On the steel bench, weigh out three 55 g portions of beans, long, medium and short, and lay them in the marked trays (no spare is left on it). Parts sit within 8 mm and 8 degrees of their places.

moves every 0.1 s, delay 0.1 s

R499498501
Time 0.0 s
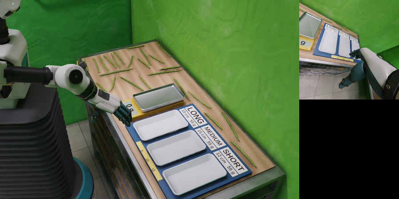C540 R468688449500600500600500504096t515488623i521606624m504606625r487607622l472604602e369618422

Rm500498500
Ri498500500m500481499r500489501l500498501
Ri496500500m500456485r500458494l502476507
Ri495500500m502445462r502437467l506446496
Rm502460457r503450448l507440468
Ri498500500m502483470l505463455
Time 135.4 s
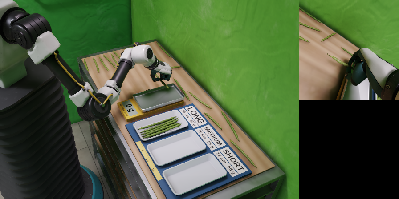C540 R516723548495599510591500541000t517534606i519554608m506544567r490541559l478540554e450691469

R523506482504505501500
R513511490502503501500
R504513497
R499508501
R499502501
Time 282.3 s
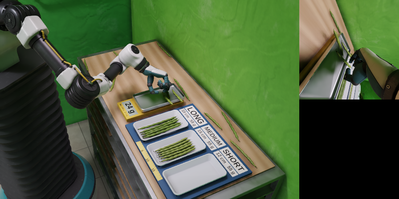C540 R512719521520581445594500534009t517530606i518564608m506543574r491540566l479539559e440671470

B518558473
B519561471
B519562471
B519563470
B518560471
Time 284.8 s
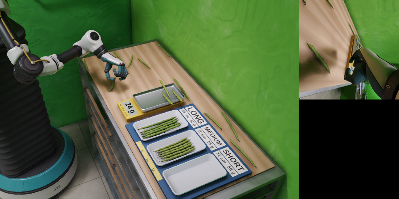C540 R462723549503586448600500505009t517530606i518564608m506543574r491540566l479539559e379683516

R488516529509511500500
R490515524508508499500
R493514515505505500500
R496513508503503500500
R498508504
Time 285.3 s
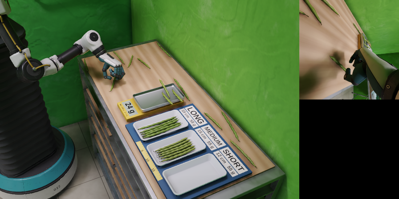C540 R458731560496591459600500492009t517530606i518564608m506543574r491540566l479539559e374693529

hold
hold
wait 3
R499498500
hold
hold
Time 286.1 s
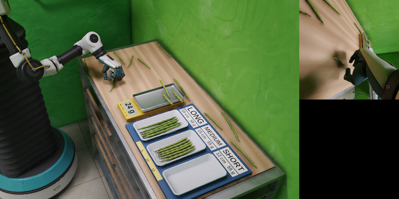C540 R457732560496591460600500491009t517530606i518564608m506543574r491540566l479539559e373695531

hold
R499506500
R499512500
R499513500
R500510501
R500505501
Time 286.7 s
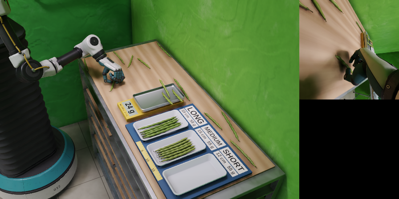C540 R457737560496591460600500491009t517530606i518564608m506543574r491540566l479539559e371696532

hold
R499500501
hold
Rt500505500i500495500
hold
hold
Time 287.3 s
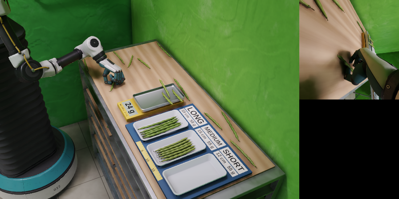C540 R457738560497591460600500491006t517532607i518562608m506543574r491540566l479539559e371696532

Rt500502500i500495500
Ri500495500
Rt500496500i500495500
Ri501495500
Ri501495500
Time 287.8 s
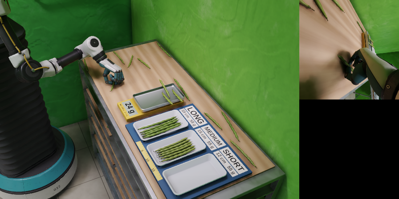C540 R458738560497591460600500491003t517532606i518557608m506543574r491540566l479539559e371696533

Ri501495500
Rt501501500i500499500
Rt501504499i500498499m500500499r500501498l500500499
Ri500498498m500500497r500500497l500500497
R498499501t500504499i500497499
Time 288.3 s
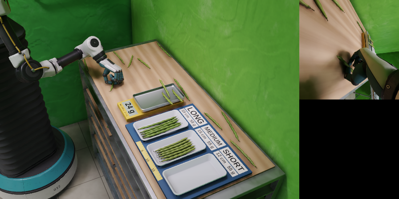C540 R457738560497592460600500491001t518533606i519554608m506544572r491540564l478540558e371696533

R499493501m500500497r500500497l501501498
R499486500t500502499m500500497r500500497l501501498
R500480500t500501499m500500497r499501498
R499480501
R499486501
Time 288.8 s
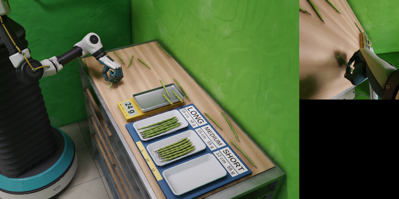C540 R457733560496591460600500491000t518534607i519554608m506544568r490541561l479541555e372695531

hold
hold
hold
R509489496501497499500
R520479490502494499500
R534476482504491498500
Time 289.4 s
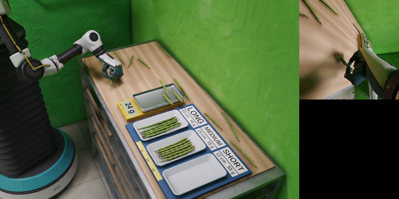C540 R459729559497592460600500493000t518534607i519554608m506544568r490541561l479541555e375692528

R544479477505489497500
R549480474506487497500
R550480474507487497500
R550480474507487498500
R549481474507487498500
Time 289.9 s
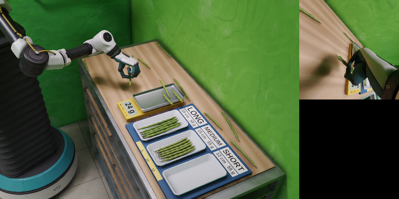C540 R483719547508595469599496513000t518534607i519554608m506544568r490541561l479541555e390664509

R547484475506487497500
R543489477506488497500t500502499i501496498r500501499l500500499
R533503482505491498500m500500499
R523516488503494499500t500502498r500501499
R511524496501496499500
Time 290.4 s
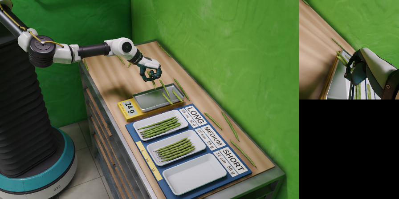C540 R508715534516597484594490534000t518534607i519554608m506544567r490542560l478541554e399663518

R502523501
R498515501i500497498r500500499
Rt499501499
R498499501500500500500r500500501
Rm500500501r500500501
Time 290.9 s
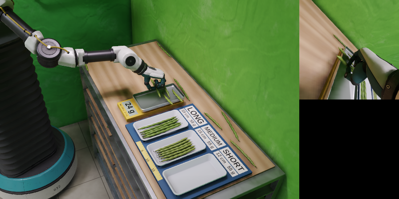C540 R510723533517597484593489536000t518534607i519554608m506544567r490542559l478541554e400667524

Rt500501499
hold
hold
hold
R496497500
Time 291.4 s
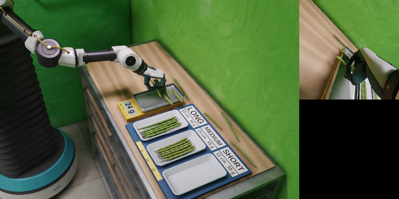C540 R510723534517597485593490536000t517534607i519554608m506543568r490542560l478541554e400668524

hold
hold
hold
R498503501
R498508501
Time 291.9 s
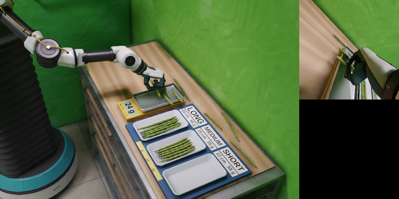C540 R510723533517597485593490536000t517534607i519554608m506543568r490542560l478541554e400668523

R498509501
R498506500
hold
R498499501
hold
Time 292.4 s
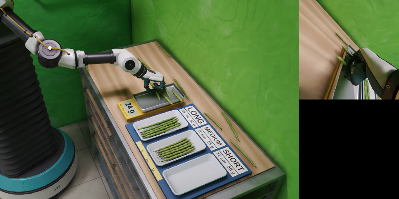C540 R510727533517597485593490537000t517534607i519554608m506543568r490542560l478541554e400669526

hold
Ri501498498
Rt500501500i500499500
Rt500499500i500501500
Rt500496501i499503500
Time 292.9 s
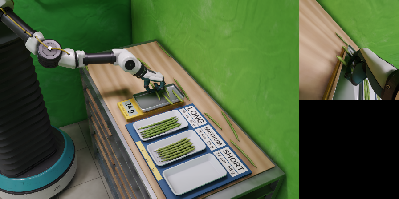C540 R510727533517597485593490536000t517534607i519554608m506544568r490542560l478541554e400669526

Rt500494501i499505500
Rt500495500i499509500m500500502r500500502l500500502
Rt500500499m500500505r500498503
Rm500500505r500498503
R498495501r500499503l500500502
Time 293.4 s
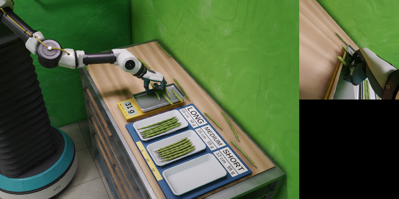C540 R510727533517597485593490536010t517529607i518564608m506543571r490540562l478541556e400669526

R496482505500501500500m500500502
R493471513500502500500r500500502
R485477531499506501500r500500502l500500501
R477490550499510502500
R474501560499511502500l501499502
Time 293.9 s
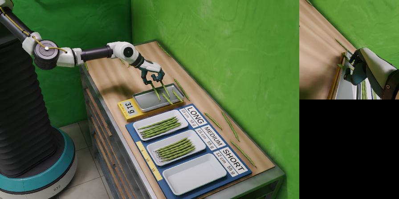C540 R505719543515597483595491530009t517530606i518565608m506543574r490540566l478540558e398668521

R475505562500511502500
R475508561500512503500
R476508559499512503500
R475508560499511502500
R475508559500511502500
